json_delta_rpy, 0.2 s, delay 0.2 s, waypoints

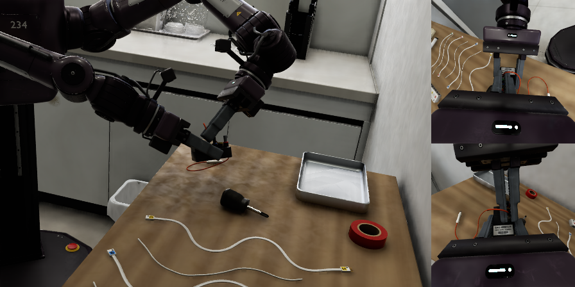R 617 324 79, 36 83 -44, 91 -20 37, 40. L 613 315 116, 15 -68 -72, -90 21 -38, 5. Camera 1337 -71 454, -80 45 -40, 44 89 10

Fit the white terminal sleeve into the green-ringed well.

{"right": {"position": {"x": -2.6, "y": 1.7, "z": 8.6}, "rotation": {"roll": 0.9, "pitch": -0.7, "yaw": 0.5}, "grip": 0.27}, "left": {"position": {"x": 1.5, "y": 2.0, "z": -6.1}, "rotation": {"roll": 0.8, "pitch": 0.0, "yaw": 0.9}, "grip": 0.00}}
